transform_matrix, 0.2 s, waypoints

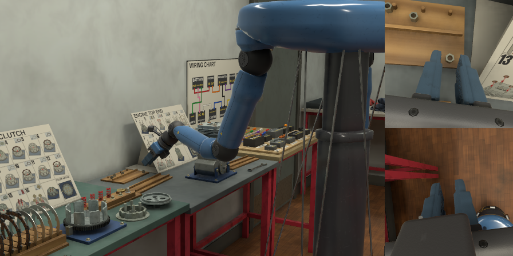R 365 -390 923, 44 -26 -86, -74 -65 -18, 17. L 670 407 844, 58 41 -71, 57 -82 0, 22. Base. Camera -1344 1064 1349, 90 -39 -17, -40 -92 0
right matrix: 0.507 -0.740 0.442 0.365 -0.714 -0.648 -0.264 -0.390 0.482 -0.182 -0.857 0.923; gripper: 0.017
left matrix: 0.581 0.571 0.579 0.670 0.402 -0.821 0.406 0.407 0.708 -0.004 -0.707 0.844; gripper: 0.022
base: 0.000 0.000 0.000

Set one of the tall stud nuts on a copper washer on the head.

right matrix: 0.507 -0.740 0.443 0.365 -0.715 -0.648 -0.264 -0.390 0.482 -0.182 -0.857 0.924
left matrix: 0.581 0.574 0.578 0.675 0.402 -0.819 0.410 0.404 0.708 -0.006 -0.706 0.840
